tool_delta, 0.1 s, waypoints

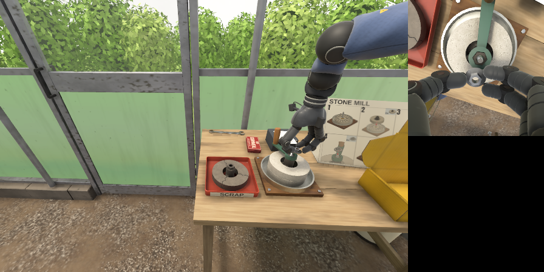R 340 376 487, 0 100 0, 96 0 28, 22, tips 0 -25 159, 15 20 160, -15 20 160. Base. Head 7 32. Camera 1331, 0 54 84, 100 0 0

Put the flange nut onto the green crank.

R516506506500500454485t500503499i500496498m500498499 B500501500
